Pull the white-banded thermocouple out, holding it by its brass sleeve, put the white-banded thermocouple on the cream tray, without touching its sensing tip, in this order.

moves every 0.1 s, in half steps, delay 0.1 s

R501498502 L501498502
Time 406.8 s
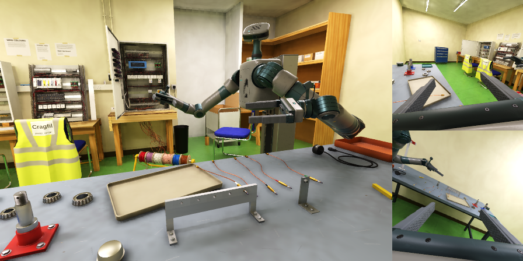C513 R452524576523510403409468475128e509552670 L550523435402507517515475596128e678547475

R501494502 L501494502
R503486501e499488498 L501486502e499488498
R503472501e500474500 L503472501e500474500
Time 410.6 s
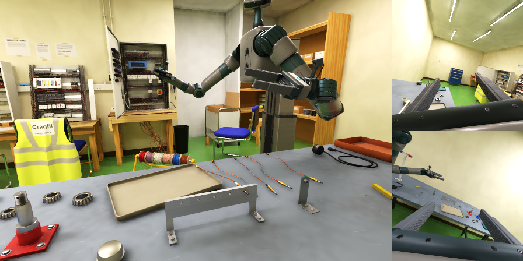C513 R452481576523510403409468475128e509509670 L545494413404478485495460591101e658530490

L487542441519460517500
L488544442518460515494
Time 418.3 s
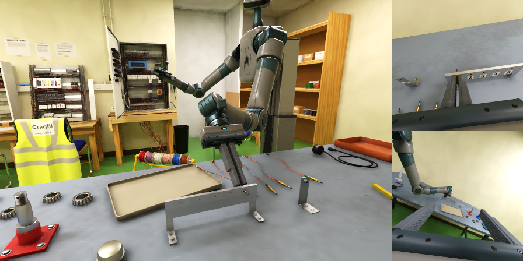C513 R452481576523510403409468475128e509509671 L530561366522569431405500470006e569538475

R502498503 L488496544
L490496535
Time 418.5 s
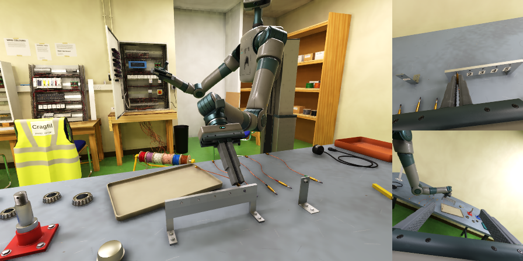C513 R452481576523510403409468475128e509509671 L528561370522569431405500470006e569538478

L493496529
R503498501
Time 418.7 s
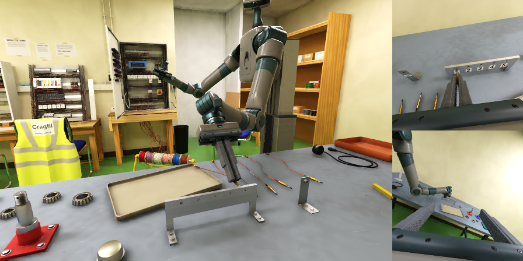C513 R452481576523510403409468475128e509509671 L527560373522569431405500470006e568539480

hold
L502498503
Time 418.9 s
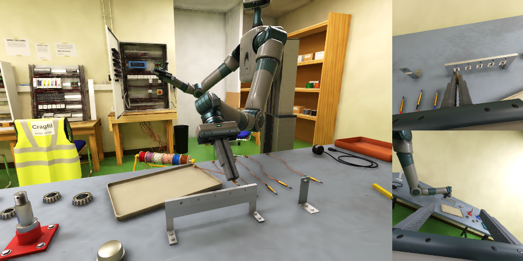C513 R452481576523510403409468475128e509509671 L527561375522569431405500470006e568539480

L501498502
hold
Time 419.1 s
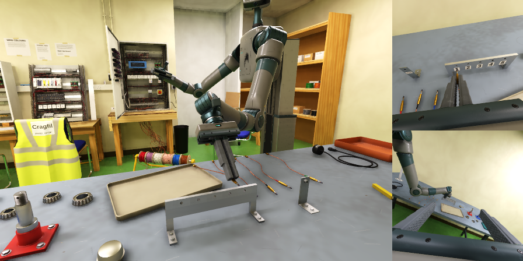C513 R452481576523510403409468475128e509509671 L527561375522569431405500470006e568539480

R503498501
hold
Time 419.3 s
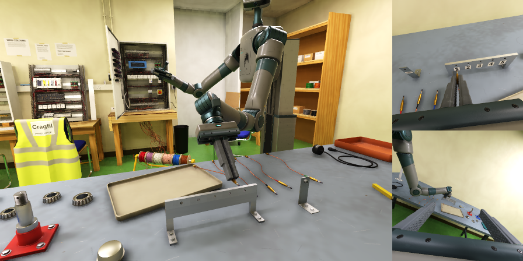C513 R452481576523510403409468475128e509509671 L527561375522569431405500470006e568539480

hold
L503498501
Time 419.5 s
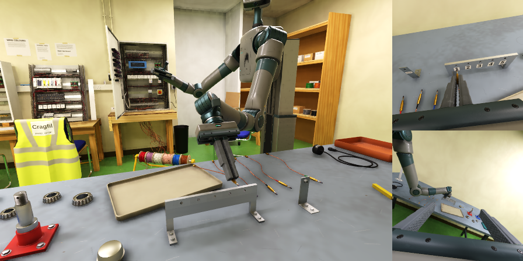C513 R452481576523510403409468475128e509509671 L527561375522569431405500470006e568539480

hold
hold
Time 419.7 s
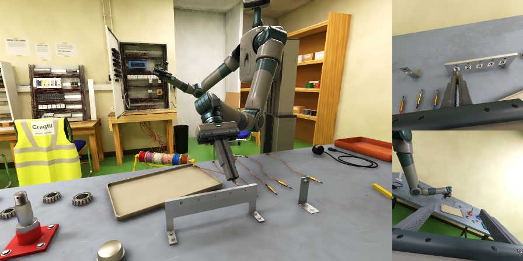C513 R452481576523510403409468475128e509509671 L527561375522569431405500470006e568539480

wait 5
L493494499500502500500
L483488498500506500500e497494490
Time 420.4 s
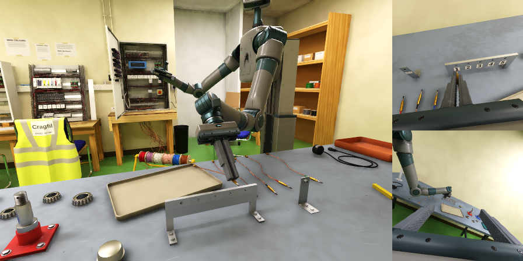C513 R452481576523510403409468475128e509509671 L527561375522569431405500470006e568539480

L463478496500514500500e491492484
L444470495500522500500e487488482
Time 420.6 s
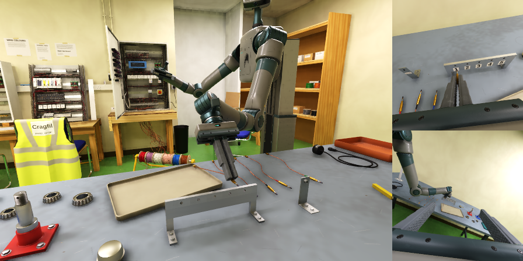C513 R452481576523510403409468475128e509509671 L525560374521569431404501472006e568539479

L421466494501530502500e480486481
L407466493501538502500e479482480
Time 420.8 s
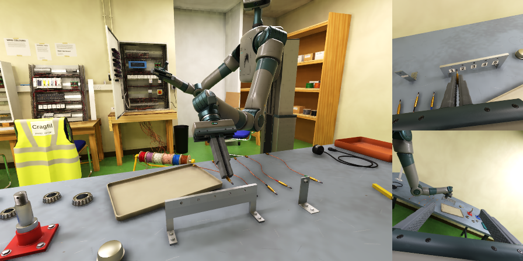C513 R452481576523510403409468475128e509509671 L520557374516569429402501479006e566538478

L398472493501542502500e473482485
L396478494501544502500e459482500
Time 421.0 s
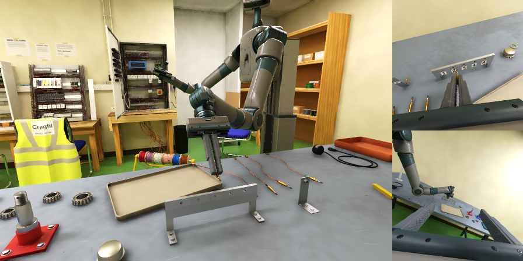C513 R452481576523510403409468475128e509509671 L511555373508569428401501490006e564536476

L397486496501544502500e447484516
L397492496499546503500e449484515
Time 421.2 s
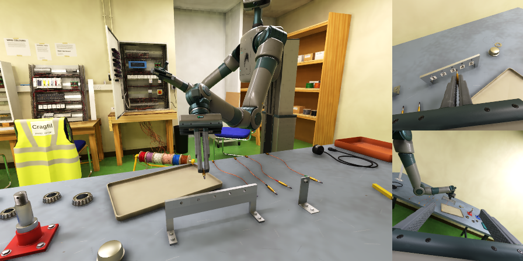C513 R452481576523510403409468475128e509509671 L502553373498570428400501503006e560535477

L399496495498546501500e451482511
L401498496498544501500e448478509
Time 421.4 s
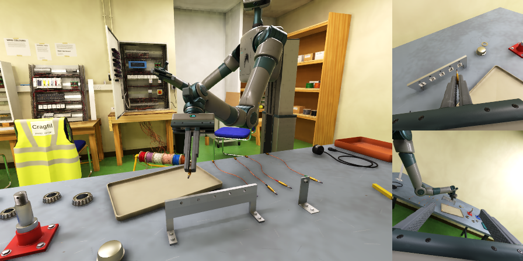C513 R452481576523510403409468475128e509509671 L493553372488570429401500516006e556533478

L401498496501544502500e441472510
L402500498501544502500e439466507
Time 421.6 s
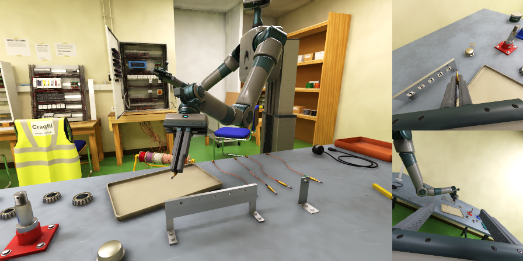C513 R452481576523510403409468475128e509509671 L484553372479570431404500529006e551531479

L402504498501544502500e439462502
L404512501498544501500e442460498
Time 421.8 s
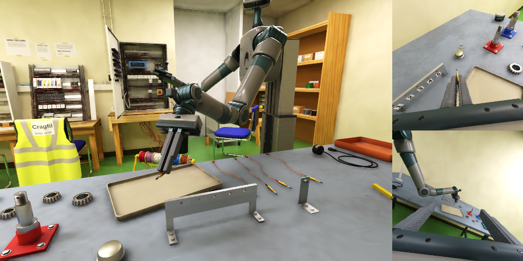C513 R452481576523510403409468475128e509509671 L475553371470570435409500542006e546528479

L415528500498540501500e438458505
L432546502498532501500e439458509
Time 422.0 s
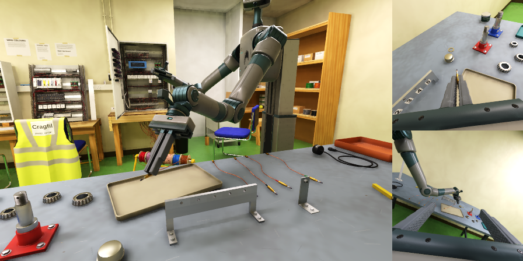C513 R452481576523510403409468475128e509509671 L467555371462570439415500553006e541524479

L455566502501522502500e455468509
L475576505e474482503
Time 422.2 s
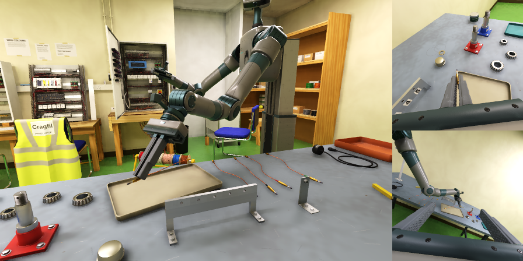C513 R452481576523510403409468475128e509509671 L461559371456569443421500561006e536521480

L491578505500504500500e494494497
L499568503e503498494
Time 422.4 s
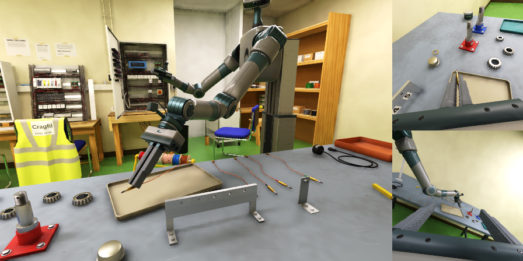C513 R452482576523510403409468475128e509509671 L459566371454570445423499563006e536521480

L504550503
L504532503
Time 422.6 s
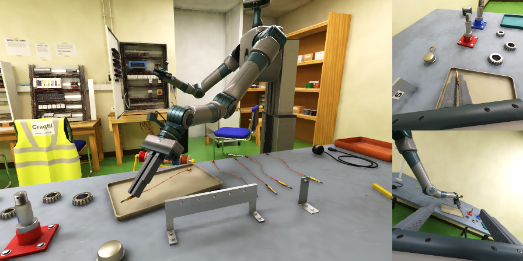C513 R452481576523510403409468475128e509509671 L458572371454569444423500564006e536521480

hold
hold
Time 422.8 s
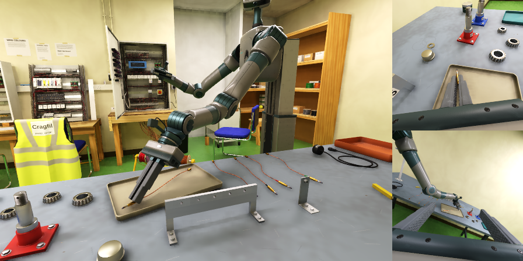C513 R452481576523510403409468475128e509509671 L459575371454569444423500564006e537521479

hold
hold
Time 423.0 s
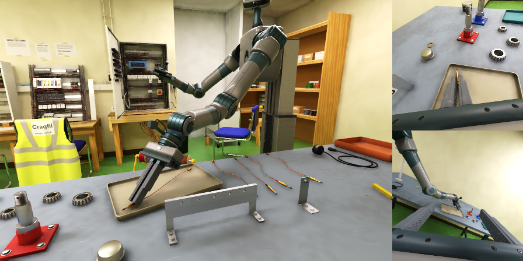C513 R452481576523510403409468475128e509509671 L459575371454569444423500564006e537521479

L503498501500500500514
hold
hold
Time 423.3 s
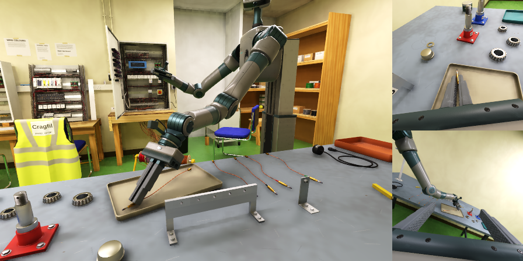C513 R452481576523510403409468475128e509509671 L459575371454569444423500563021e537521479

hold
L502488503
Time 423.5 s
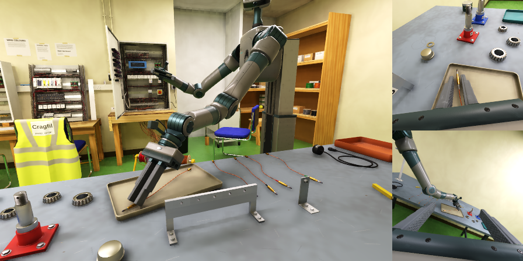C513 R452481576523510403409468475128e509509671 L459575371454569444423500563020e537521479

L506472506
L510446513500500500518
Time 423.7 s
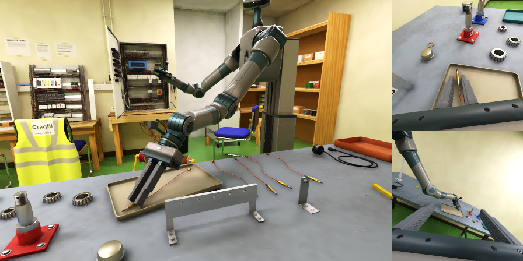C513 R452481576523510403409468475128e509509671 L459575371454569444423500563020e536521480

L517420518
L522402527500500500537
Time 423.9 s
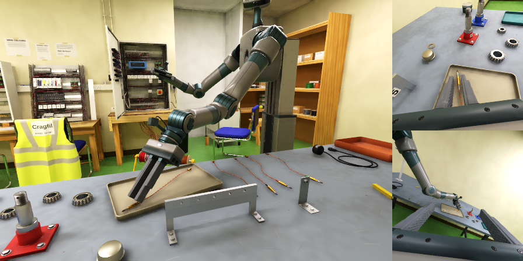C513 R452481576523510403409468475128e509509671 L459570372454569445423500564039e536522483

L528396533
L528406533500500500510
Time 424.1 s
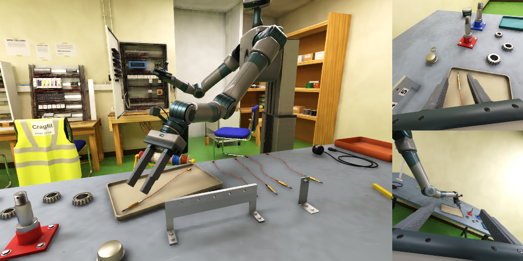C513 R452481576523510403409468475128e509509671 L461562374454569445423500564066e535523486

L524428526
L516454516
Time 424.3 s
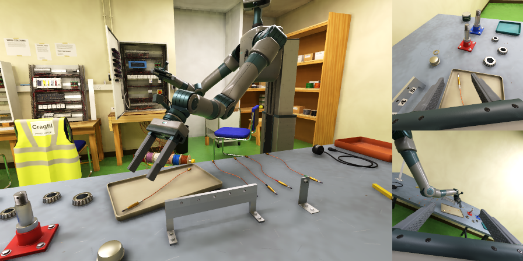C513 R452481576523510403409468475128e509509671 L464554377454569444423500564076e534523489

L509476508
hold
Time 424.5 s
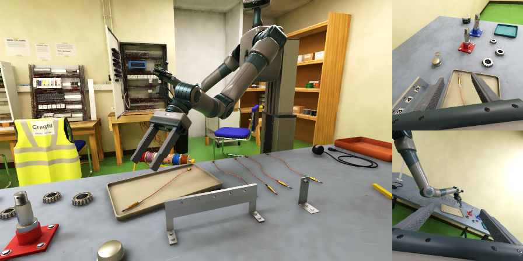C513 R452481576523510403409468475128e509509671 L465550379454569444423500564076e534523490

hold
hold
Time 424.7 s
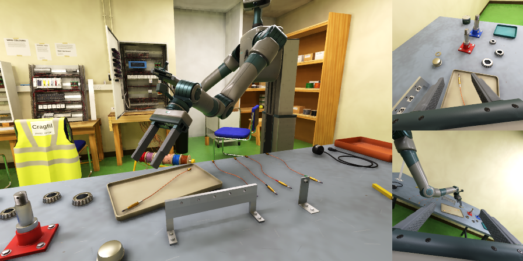C513 R452481576523510403409468475128e509509671 L465550379454569445423500564076e534523490

hold
hold
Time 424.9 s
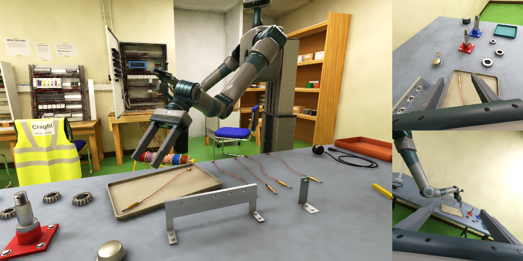C513 R452481576523510403409468475128e509509671 L465550379454569445423500564076e534523490

hold
hold
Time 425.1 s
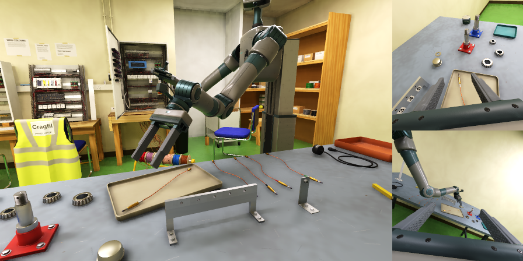C513 R452481576523510403409468475128e509509671 L465550379454569445423500564076e534523490

hold
hold
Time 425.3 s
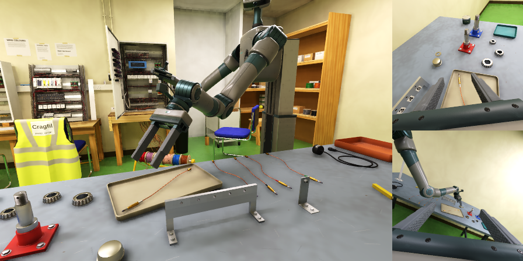C513 R452481576523510403409468475128e509509671 L465550379454569445423500564076e534523490

hold
hold
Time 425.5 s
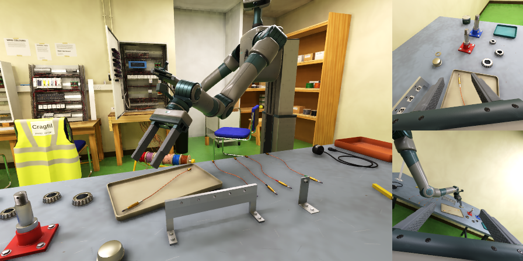C513 R452481576523510403409468475128e509509671 L465550379454569445423500564076e534523490

done
